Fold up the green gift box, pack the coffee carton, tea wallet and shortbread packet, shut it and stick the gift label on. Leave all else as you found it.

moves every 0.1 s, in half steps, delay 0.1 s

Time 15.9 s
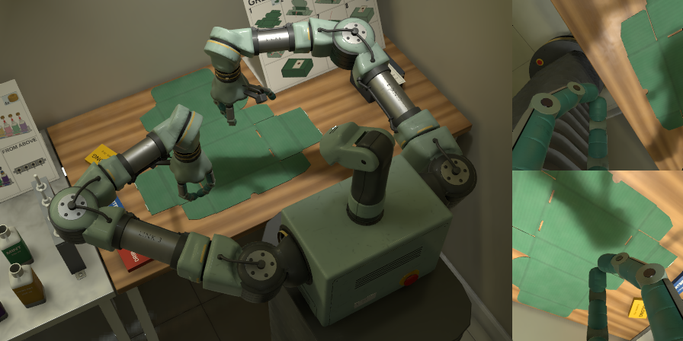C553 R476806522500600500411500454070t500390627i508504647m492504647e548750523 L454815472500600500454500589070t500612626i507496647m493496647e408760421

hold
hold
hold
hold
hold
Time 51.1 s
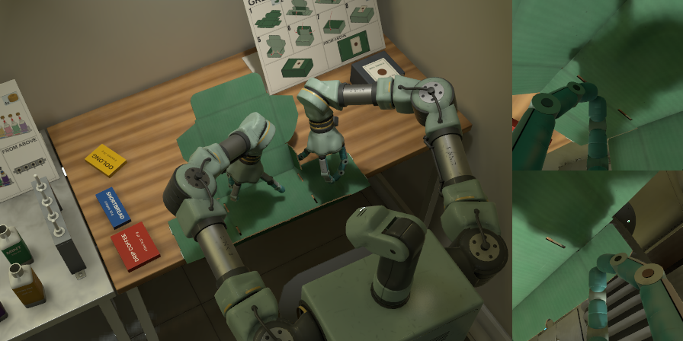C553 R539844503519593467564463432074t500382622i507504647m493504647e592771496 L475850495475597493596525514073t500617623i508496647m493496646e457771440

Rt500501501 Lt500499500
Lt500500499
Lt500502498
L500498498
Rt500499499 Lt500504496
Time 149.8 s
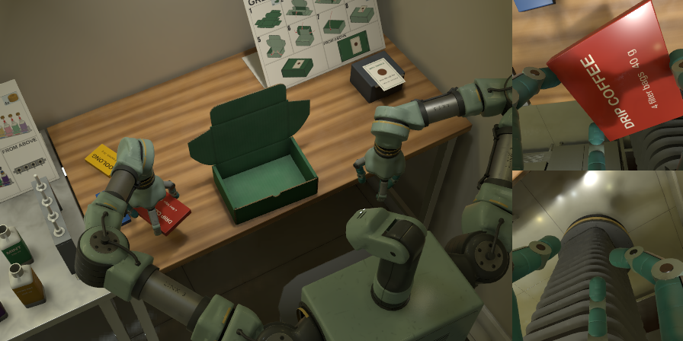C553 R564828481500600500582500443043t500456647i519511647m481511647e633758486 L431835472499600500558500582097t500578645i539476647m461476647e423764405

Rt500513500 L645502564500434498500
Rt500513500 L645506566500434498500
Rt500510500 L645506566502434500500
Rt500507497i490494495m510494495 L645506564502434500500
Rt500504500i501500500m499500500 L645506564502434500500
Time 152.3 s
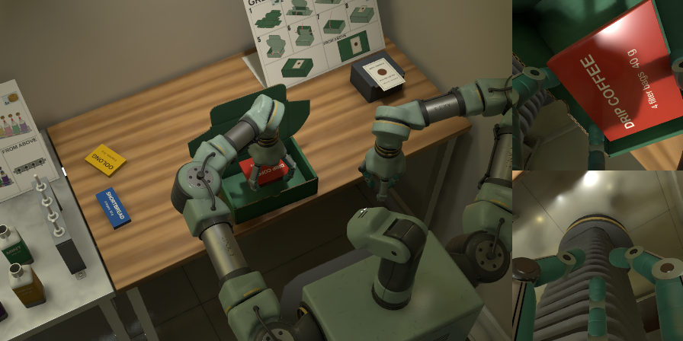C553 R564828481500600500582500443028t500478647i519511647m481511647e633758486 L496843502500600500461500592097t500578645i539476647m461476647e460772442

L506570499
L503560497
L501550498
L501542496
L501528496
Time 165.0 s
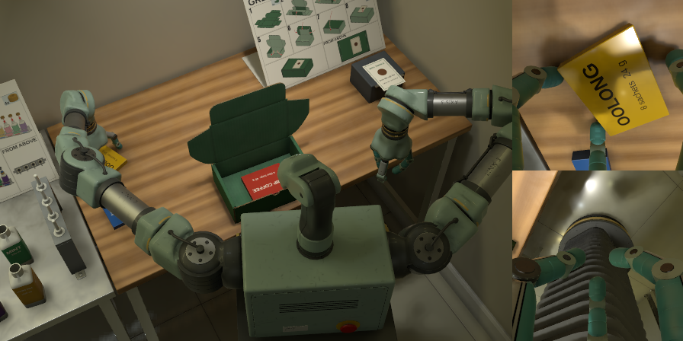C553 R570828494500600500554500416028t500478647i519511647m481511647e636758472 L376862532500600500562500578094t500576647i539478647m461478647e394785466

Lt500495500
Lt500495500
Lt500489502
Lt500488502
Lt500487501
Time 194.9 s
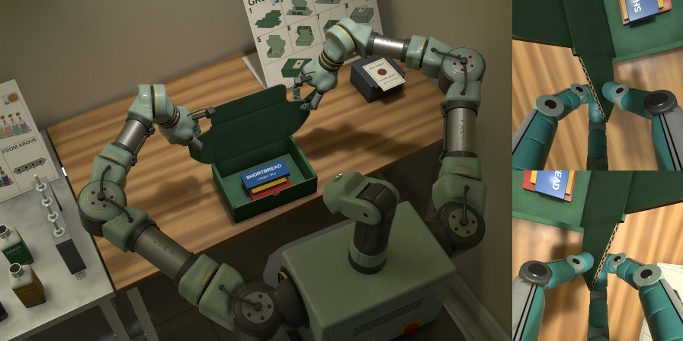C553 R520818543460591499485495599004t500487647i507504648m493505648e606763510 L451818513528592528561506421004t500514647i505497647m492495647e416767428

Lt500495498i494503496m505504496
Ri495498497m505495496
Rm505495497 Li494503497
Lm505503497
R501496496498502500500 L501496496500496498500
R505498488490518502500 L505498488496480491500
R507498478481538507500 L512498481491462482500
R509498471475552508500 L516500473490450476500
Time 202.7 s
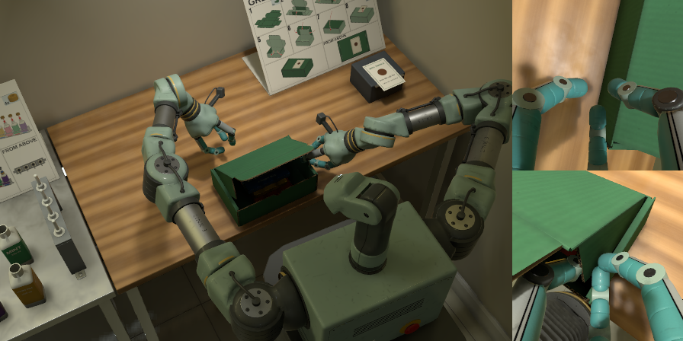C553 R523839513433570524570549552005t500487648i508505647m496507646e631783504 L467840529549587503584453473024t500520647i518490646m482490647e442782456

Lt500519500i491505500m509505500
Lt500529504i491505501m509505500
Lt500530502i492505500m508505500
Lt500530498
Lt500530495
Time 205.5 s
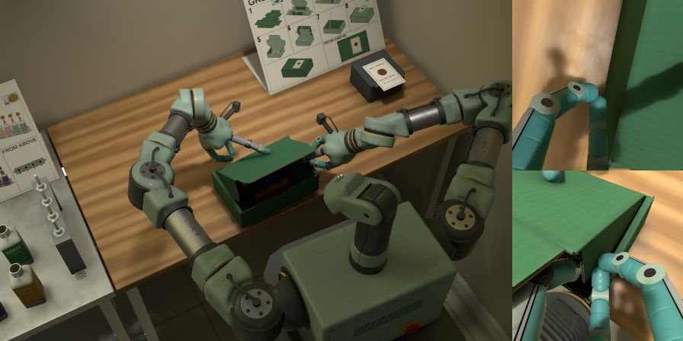C553 R523839513433570524570549552006t500486648i509505647m495507646e631783504 L472847524535593509590469469073t500616623i507496647m493496647e435780451

Rt500496500i504502500m496502500 Lt500498503
Rt500494499i508504500m488504500
Rt500496499i506504500m486503500 Lt500496504
Rm487502500 Lt500498502
Rm490500501 Lt500501498
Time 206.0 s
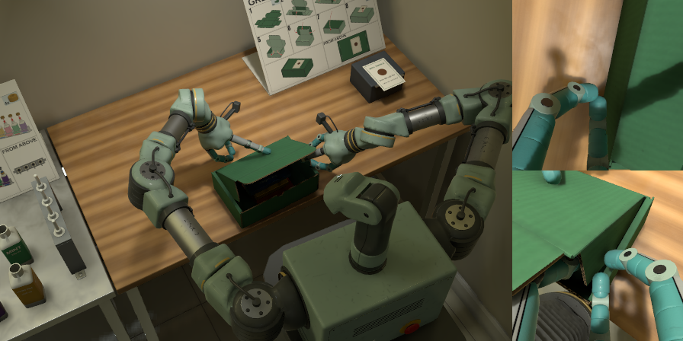C553 R523839513433570524570549552024t500480647i516509647m484512646e631783504 L472847525535593509590469469072t500616624i507496647m493496647e435780451

Lt500502498
Rm499498501
Rm504499500
Rm506499500 Lt500499501
R504496493t500501500
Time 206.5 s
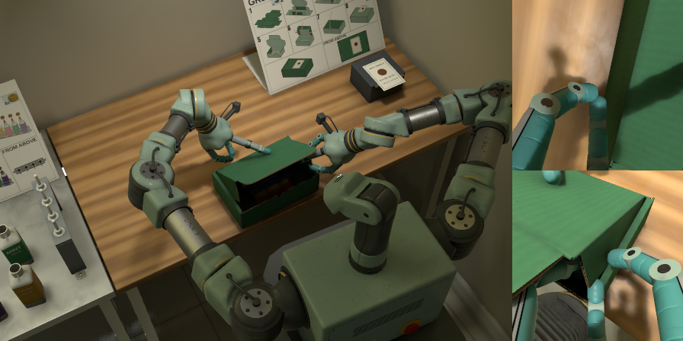C553 R523839513433570524570549552028t500480647i517510647m478511647e631783504 L471847525534594509590470469074t500618621i507496647m493496647e435780451

R523492476497506495500m505499500 Lt500499501
R548484461489516488500m505498499
R577472472478534477500m502499499e523454484 Lt500501500
R598464495469550467500e526432481
R600462511465558460500m499500500e515428486 L501498496501502504500t500499500
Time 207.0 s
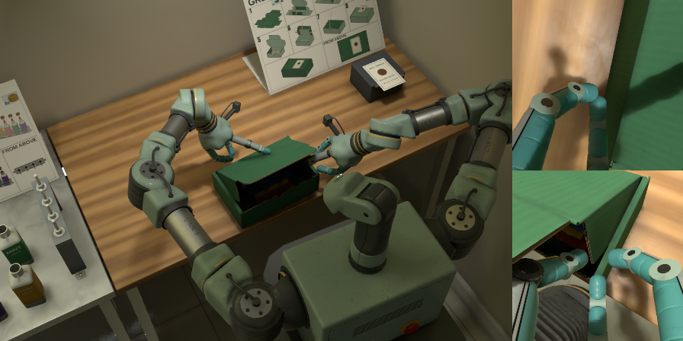C553 R530837509439575525577547543023t500480647i517510647m484510647e634780502 L472847525534594509590470469073t500617622i507496647m493496647e435780451

R590466512463556460500e498436490 L503500495501502506500t500499501
R565472496468550463500 L504502493504504509500t500501500
R543480476471544468500 L506504492508504514500
R527486462474540472500 L506504490509506518500t500499501
R523488455477538473500 L506504490509504520500t500497503
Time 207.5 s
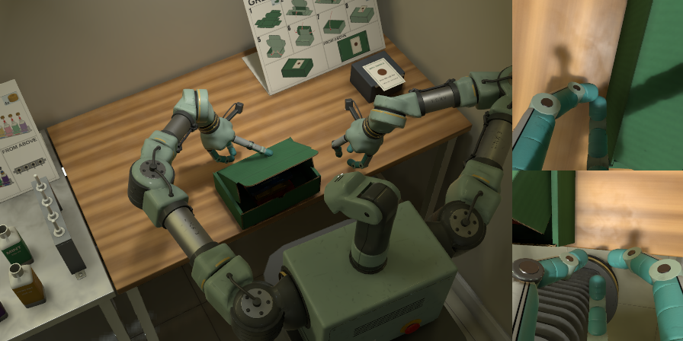C553 R548832509471593521595530500024t500480647i517510647m483510646e635767500 L472847524531595510591473467074t500618621i507496647m493496647e435778451

R523488455477536473500 L506504490507504521500
R523490455477536473500 L504504491509502520500
R522490457477536475500 L502504491509500520500
R522490457477536475500 L500506492509498520500t500498503
R524490457477536475500 L500506492507498521500t500497503
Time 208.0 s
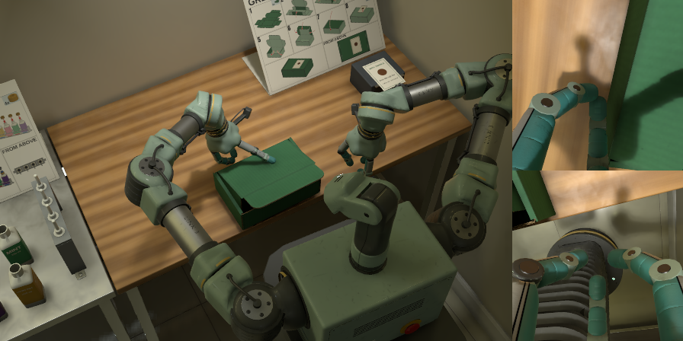C553 R554830499495600508594507467024t500480647i517510647m483510646e625761503 L473848523518597515593488464073t500617623i507496647m493496647e435774450

R523490459477534475500 L500504492507498521500t500496504
R515492471485524483500 Lt500498503
L499502496t500499501
R502498493497504497500 Lt500498502
Lt500499501
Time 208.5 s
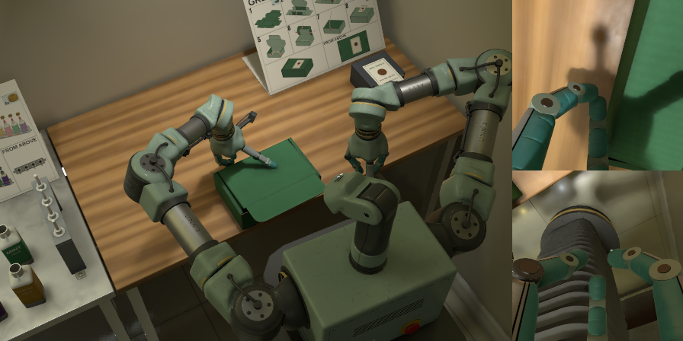C553 R558828492508600495586490450024t500480647i517510647m483510646e622759504 L473849522510598518594497465074t500618622i507496647m493496647e435772450

Lt500500501
hold
Rt500482500i491494500m509495501 Lt500498502
Rt500475503 Lt500497503
Rt500470503i491495500m509495500
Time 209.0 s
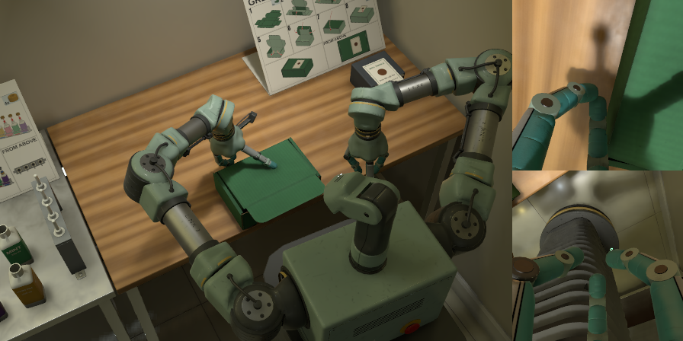C553 R558829492509599495586490450025t500465648i512507647m488507648e622760504 L473849522509598518594498465073t500617622i507496647m493496647e435772450

Rt500473500m505497499
Rt500478499i498499499
Rt500484499 Lt500498503
Rt500489499 Lt500497503
Rt500490499 Lt500496504
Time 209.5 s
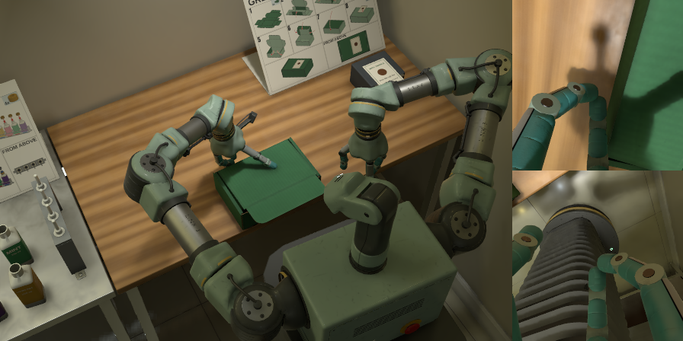C553 R558829492509599495586490450041t500433649i508504647m493504647e622760504 L473849522509598518594498465073t500617622i507496647m493496647e435772450

Rt500491499 Lt500498502
Rt500492499 Lt500499501
Rt500492498 Lt500499501
Rt500492498 Lt500499502
Rt500492498 Lt500498502
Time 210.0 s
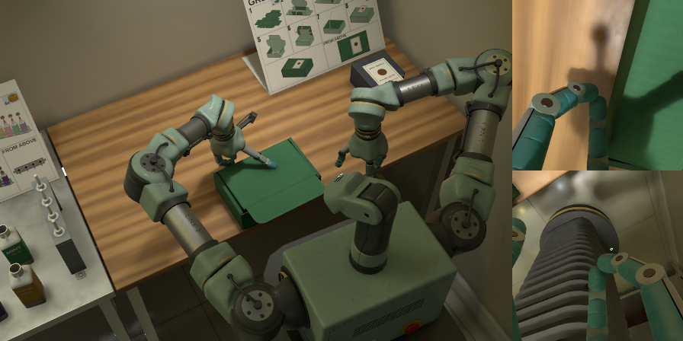C553 R558829492509599495586490450051t500417646i508504647m493504647e622760504 L473849522509598518594498465073t500617622i507496647m493496647e435772450

Lt500497503
R494498491t500498499 Lt500499502
R463500468 L499500496t500500501e507494504
R425504441 L499500496e507494504
R397508419500502500500 L500500494e505496503
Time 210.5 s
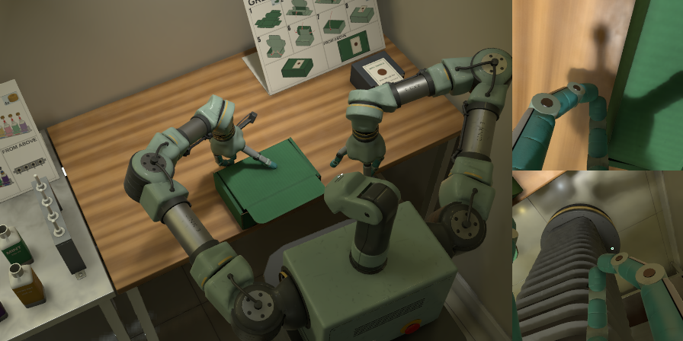C553 R555829490509599495586490450054t500412645i508504647m493504647e620759505 L473849522509598518594498465074t500618622i507496647m493496647e435772450

R386508412 L500500494t500498501
R385508408 L502500491t500499501
R386508410 Lt500501499
R386510410500502502500e341510491 L500500494
R392512416 L500500494501502504500
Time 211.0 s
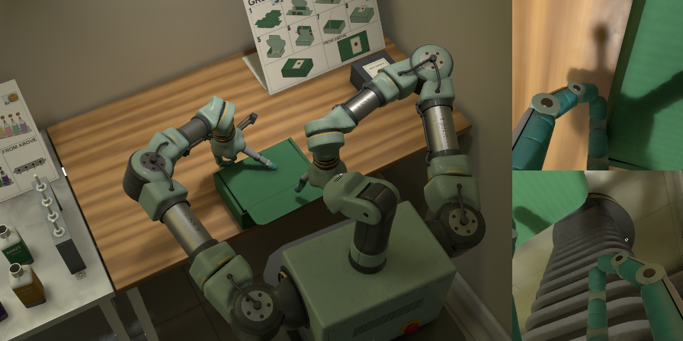C553 R528831470509599495586489449054t500412645i508504647m493504647e581761510 L473849521509598518594498465074t500618622i507496647m493496647e435771450

R423528443
R457546476 Lt500499501
R485562498 L503498497
R497568505 Lt500498502m500500499
R500570502 Lm501500498
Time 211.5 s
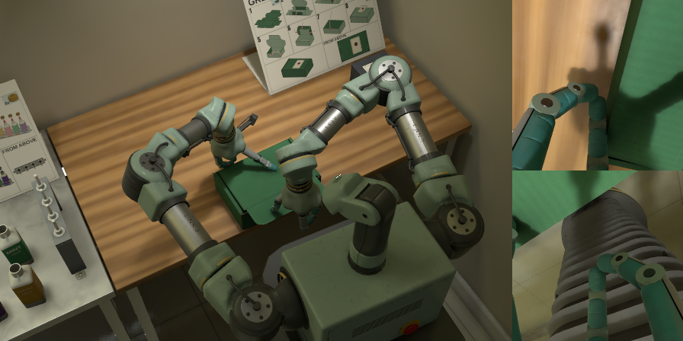C553 R518841464509599495585490449054t500412645i508504647m493504647e566768509 L473849520508598518594499465073t500617623i507496647m493496647e435770450

R500570502t500496498
R500574500t500493496 Lm501501498
R500574500t500493496 Lm500502499
R502556500t500497499 Lt500501500m500503500
R501534504t500502502 L500500500500500500500t500500501m499504502
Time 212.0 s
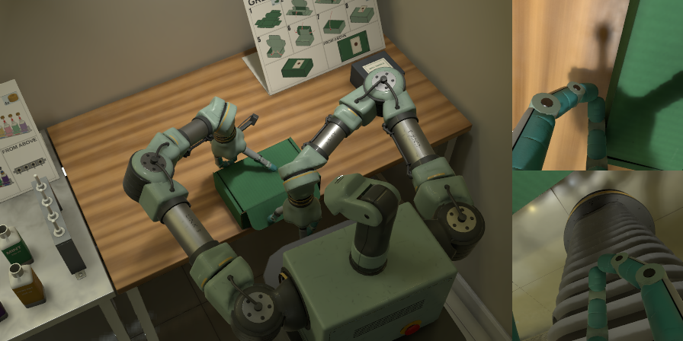C553 R518854463505600497586494449060t500403640i508504647m493504647e565777510 L473848520508598519594499465073t500616623i508496647m495494645e436770450

R499518511t500508505 L502500500499500494500m497506503
R497506513t500515508 L502500500495500487500m495508502
R494496518t500518508 L502500500494498485500t500500499m495511500
R495488520t500511504 L503498497494496485500t500501499m494512498
R495478520496506491500t500503499 L505496497494496485500t500502498m494511497
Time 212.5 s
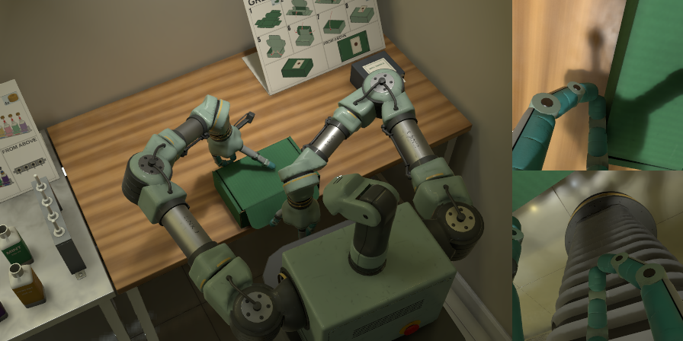C553 R516855465505600497587494450050t500419648i508504647m493504647e565777510 L472849521514598516593493465072t500615624i508496647m493497648e435772450

R495470520t500487493 L505494495494494485500m492507498
R492462518t500472485 L502494493495494487500t500499500m493502498
R492462517t500474487 L502496493495494487500t500499501m495497499
R491472515t500480490 Lt500500499m497495501
Rt500491495 Lt500503497m499497502
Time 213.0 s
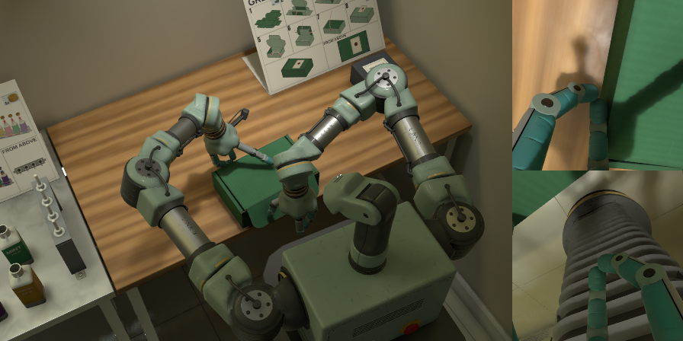C553 R516848468509599495586490449057t500408642i508504647m493504647e566772510 L472848521523596513593482468074t500615625i507496647m491492645e433775449

Rt500498500 L505498495500496498500m502504502
R499496504t500505504 Lm504513500
Rt500511507 L505496497m501518499
Rt500507504 Lm503520497
R501496504t500499500 L505496497500498498500i499499500m501518495
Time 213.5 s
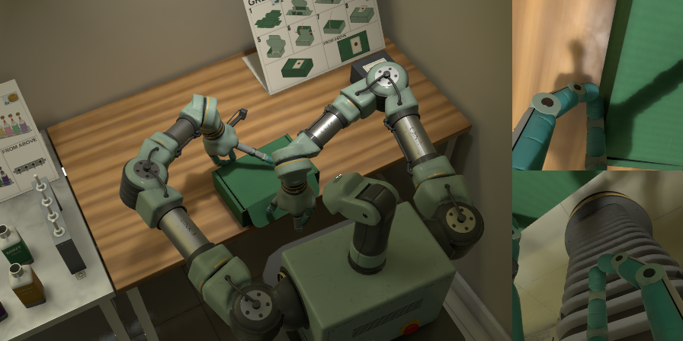C553 R515847469508600495586491449052t500416647i508504647m493504647e566771510 L472848521524596513593481469072t500617622i508497647m494497648e433775449

R500486508t500489494 L505498497497496495500m499513494
R495474514t500486492 L503496495496494491500m492504498
R492466518t500492494 L503496495495492489500m490497500
R489462521t500491493 L502496493497492488500m492491501
R489464521t500484489 L502496493498490490500m491487503
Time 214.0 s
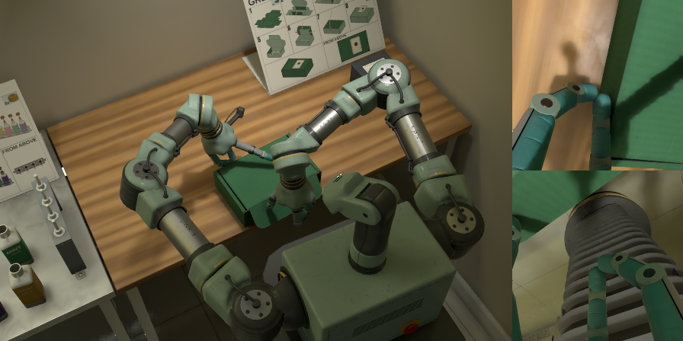C553 R514844471509600495586490449052t500416646i508504647m493504647e567769509 L472848521528595512593476472072t500618622i508495647m494500644e432776449

R488466524t500478487 L500496494498492492500m490486506
R488470524t500494498 L499494496499494494500m497493504
R488474526t500506505 Lm502502502
R488478526t500512508 Lm506508499
R489482521t500510506 Lm506507498
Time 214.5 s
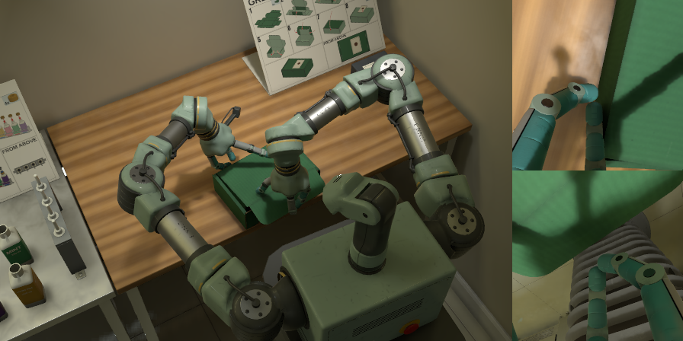C553 R511837477509599495585490449059t500406641i508504647m493504647e568764508 L472847520532594512593471476077t500618622i507496647m489491649e431777447

Lm504505498
Rt500503502
Rt500502501
R505500495
R512504482 L500496500499498496500
R519504468
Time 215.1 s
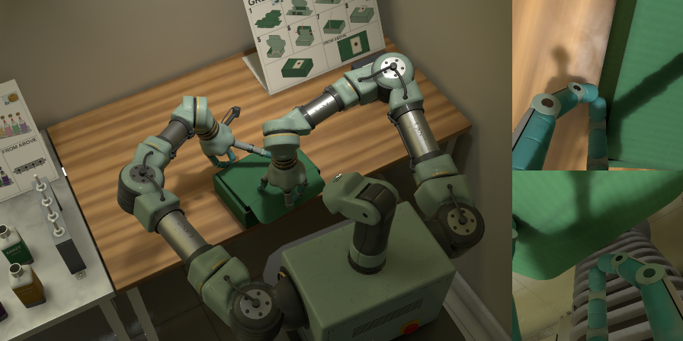C553 R510836478509599495585490449054t500412645i508504647m493504647e568763508 L472847520532594512593471476074t500618622i507496647m492495647e431778447

R524496457 L500498500499498496500
R527484452t500497499
R527472454t500495498 L503498497
R526464456t500498499
R525458461t500503501
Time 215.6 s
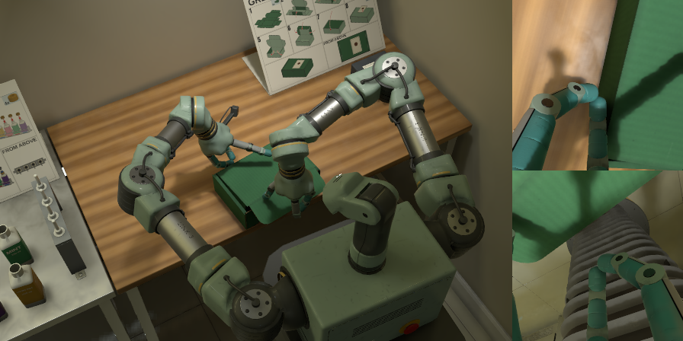C553 R515834470509600495585490448058t500407643i508504647m493504647e568762508 L472847521534593512592469478074t500618622i507496647m492496647e431778447

R519454468t500505502
R510448483
R501452498
R499466502
hold
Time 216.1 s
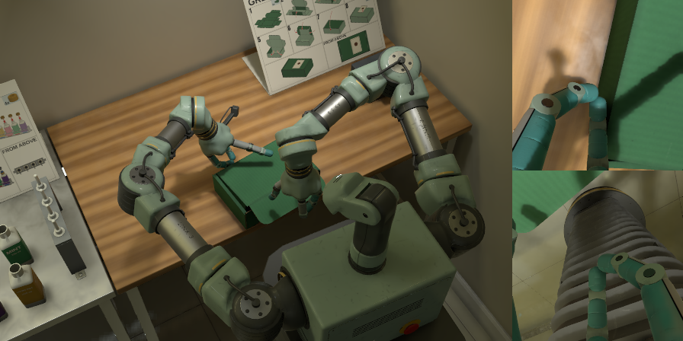C553 R517825465509600495585490448054t500412645i508504647m493504647e570756506 L472847521534593512592469478074t500618622i507496647m492496647e431778447

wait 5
L502496500
hold
hold
hold
R506524499500496500500 L503500497504502515500
R510550499500490500500 L503504495510504532500
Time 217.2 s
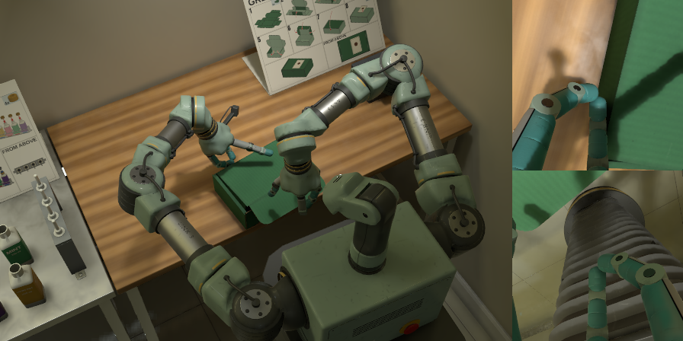C553 R517824466509599495585490449054t500412645i508504647m493504647e570756506 L472847521534593512592469478074t500617622i507496647m492496647e431778448

R516572500500486500500 L504506493514506546500
R516576500500486500500 L502506493514504546500
R511578501500490500500 L503502495510504532500
R504578501 L501500498
R500578500
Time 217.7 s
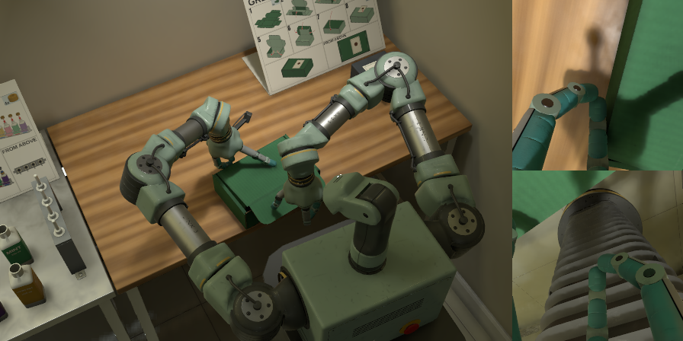C553 R519837466510599495589489456054t500412645i508504647m493504647e569764509 L472849520510598519596496473074t500618622i507496647m492496647e434771449

R498578500 Lt500499502
R500578500t500496498 L501498498500500502500t500499501
R502576500t500493497
R502556500 Lt500499501
R500532502t500495497 Lt500501499m501502499
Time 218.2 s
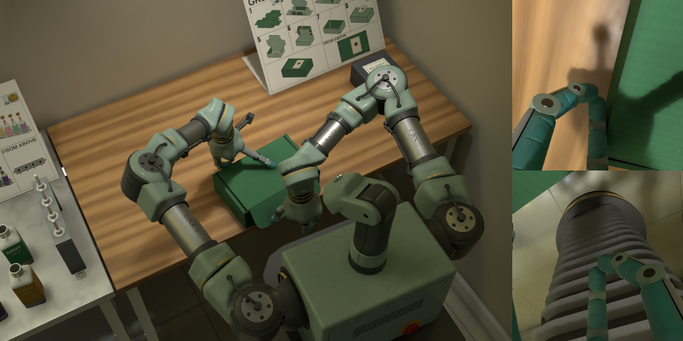C553 R519855466508600496590491457057t500408643i508504647m493504647e566777510 L471849520507598520596499473073t500616623i507496647m493494647e435770450

Rt500497498 Lm499504499
Rt500498498 Lm498507499
Lm497509499
Lt500499501m497509499
R502492500t500496497 L505498495500498498500m497508500
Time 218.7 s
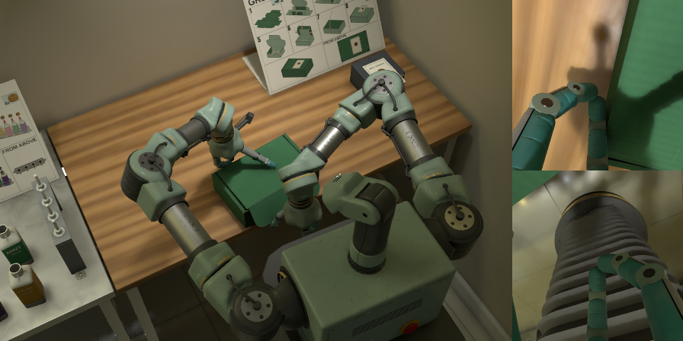C553 R519858466510599495590489457056t500410643i508504647m493504647e566779510 L471849521507598519596499473073t500618622i508496647m493497646e435770450

R504486501t500494497 L505498497499498494500m497506500
Rt500492496 L503498497498498492500m498503500
Rt500495498 Lm498500500
R499492502t500494497 Lt500501499m499498500
Lm499497500
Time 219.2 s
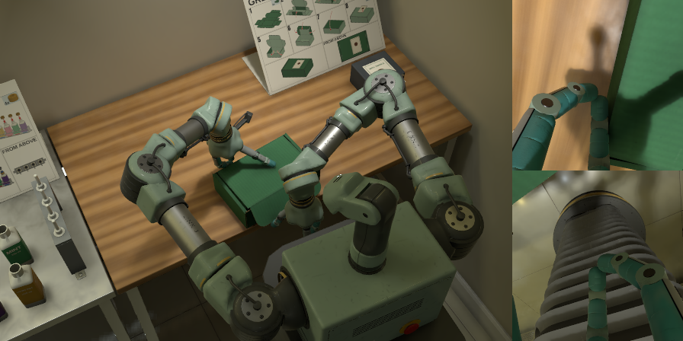C553 R520857466510599495590489457057t500408643i508504647m493504647e566778510 L471849521510598519596495473073t500617623i508496647m493498647e434771449

R501498498500500500500t500496497 L501498498500500500500m499497501
Rt500501499 Lt500499501
Rt500503500 Lt500499501m498502501
Rt500503500 L501498498m499505500
Rt500499500 Lm499508499
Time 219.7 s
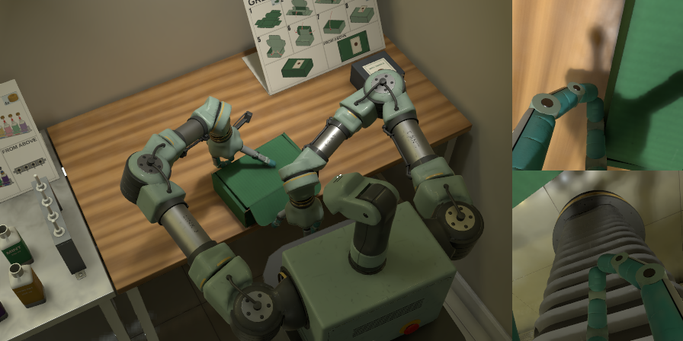C553 R520858466510599495590489457056t500410643i508504647m493504647e566778510 L471849521510598519596495473074t500617623i507496647m493493647e434771449

R500496500t500500501 Lt500501499m500510498
R501492504500502502500t500506504 L503498495m500510497
R500488506500504502500t500506504 L503500495499498496500
R498482509 L503498495498498492500t500499501m500504498
R494478510t500494497 L501496498498498490500t500499501m500498500
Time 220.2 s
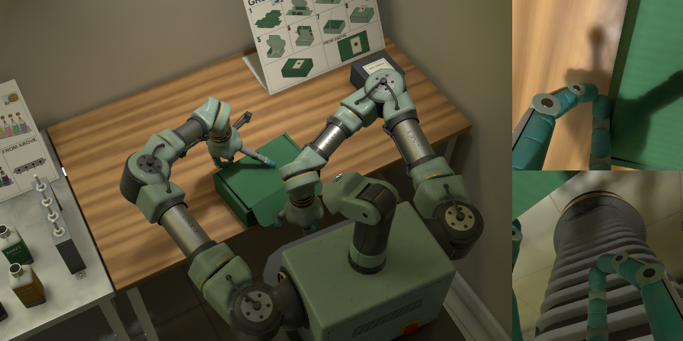C553 R520857467509599495589489456050t500418648i508504647m493504647e567777510 L471849521511598518596494473073t500618622i507496647m493501645e434772449

R493472512t500483491 L501494498495496489500m499493501
R491470515t500474484 L501494498495496489500m498489503
R489468515t500476483 L501494498497496486500t500501499m496491503
R489470513 L501496496497496488500m494498503
R490476511t500492493 Lt500499501m492508503
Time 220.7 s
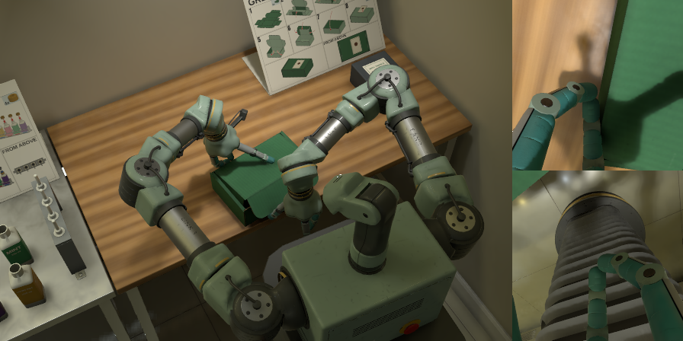C553 R519852469510599495589489456063t500400637i508504647m493504647e568773510 L471848521519597516596485475078t500618621i508496647m495487647e432774448

Rt500501501 Lm492514501
Rt500510508 L505502495t500498503m496516499
Rt500513509 Lm499518496
Rt500516509 Lt500497504m502519493
Rt500515507
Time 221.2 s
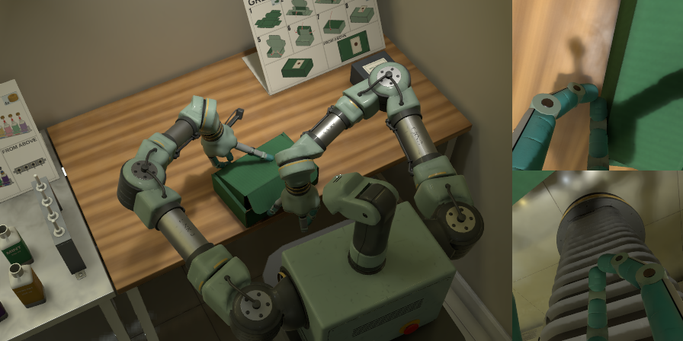C553 R518850470510599495589489456056t500410644i508504647m493504647e568772510 L471848520522596515595482476074t500618622i507496647m491498648e432775448

Rt500506502
Rt500493495 Lt500499500m500488503
Rt500493495 Lt500501499m497480506
Rt500486492 Lt500502498m492477507
Rt500475485 Lm494477504
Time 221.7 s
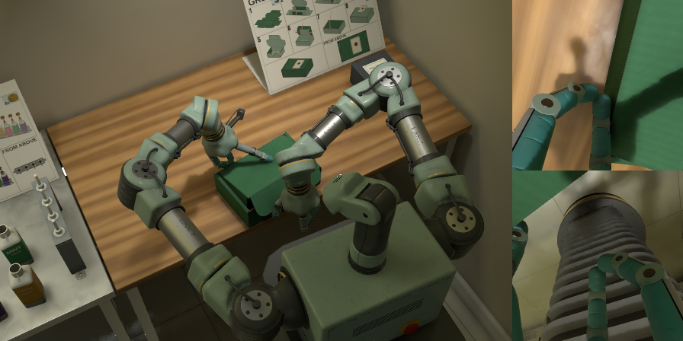C553 R518850470509599495589490456049t500420648i508504647m493504647e568772510 L471848521521597515596483476071t500615624i508496647m494497646e432774448

Rt500476486 Lm495488501
Rt500486492 L501500498500500500500t500499501m497505499
Rt500500501 L503502495m498511500
Rt500512509
Rt500513508
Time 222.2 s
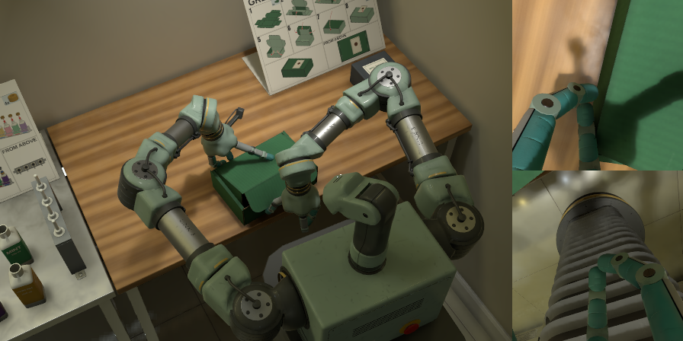C553 R518850470510599495589489456061t500402638i508504647m493504647e568772510 L471848521522596515596482477083t500619621i507496647m492480648e432774448

Rt500515508
Rt500511505
Rt500500501
R502498500t500486493 Lt500499502
Rt500483491
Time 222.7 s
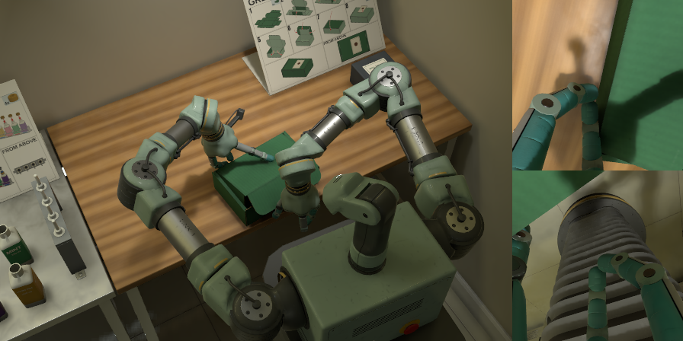C553 R518850470509599495589490456049t500420649i508504647m493504647e568772510 L471848520521597515596482476080t500618622i507496647m491485649e432774448

R499488504500498502500t500492494 L502498500499496496500t500497503
R494476510t500494495 L500498500498490492500t500496504
R489464515500496502500t500490492 L498496500497486488500t500497503
R488460518t500482489 L498498499497486488500
R486458518t500485491 L497498497497486488500
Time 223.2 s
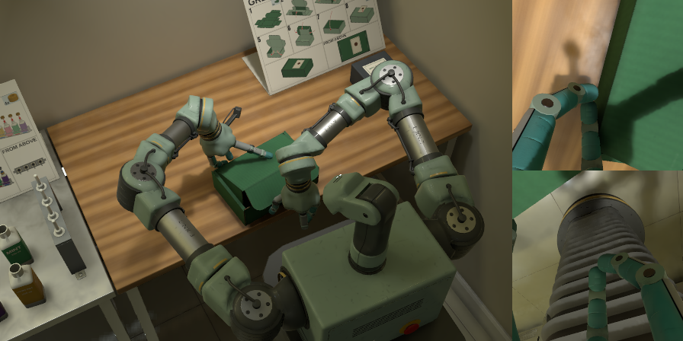C553 R518847471509599495590490457054t500412643i508504647m493504647e569770510 L470847521526595515595477480079t500617623i507496647m492484649e431776447

R486460518t500497500 L499500494498486490500
R485464520t500509506 L499502494498486490500t500501500
R482470525t500513508 L500502494498488490500
R481482530t500514507 L501502496498490492500t500499501
R479492530 Lt500497503
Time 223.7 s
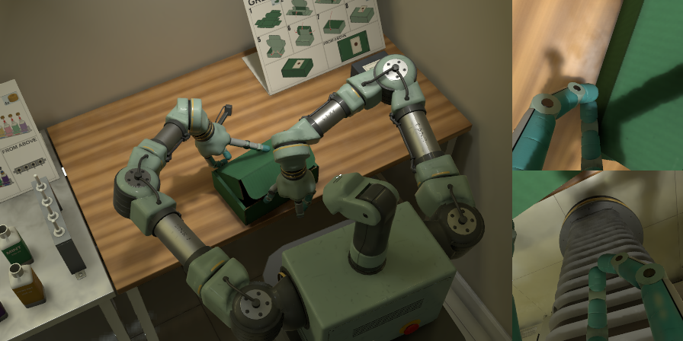C553 R514840476509599495590490458052t500416647i508504647m493504647e570765509 L469847521534593516594467490078t500617622i507496647m495486648e428779445

R481500530t500495498 L503502497500496498500t500498502
R482504527t500481491 Lt500500501
R487502520t500472484
L505502495t500499501
Rt500486490 Lt500499501
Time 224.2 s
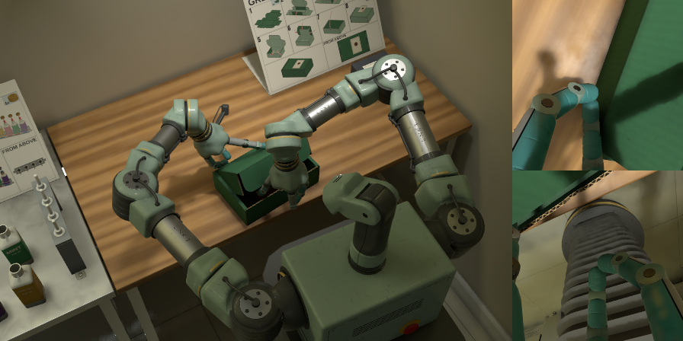C553 R511840481510599495590489458057t500409644i508504647m493504647e569765509 L469847521536592516593464492078t500618621i507496647m493487648e428779445

R498496500t500494494 Lt500499501
Rt500502499
Rt500511504
Rt500515508
R502498493500504502500t500513509 L506504500501504506500
